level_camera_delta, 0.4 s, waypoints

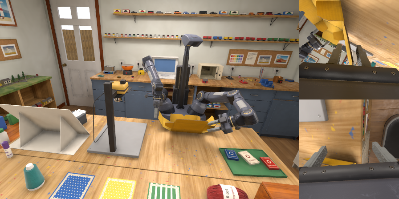R 65 573 1047, -4 94 -35, 10 35 93, 110. L 383 514 797, -78 53 33, -10 41 -91, 35. Base. Camera 627, 1 39 92, 100 -3 0

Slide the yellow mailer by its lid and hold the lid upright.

R500500500500500500500 L472507510500500500500 B500500500
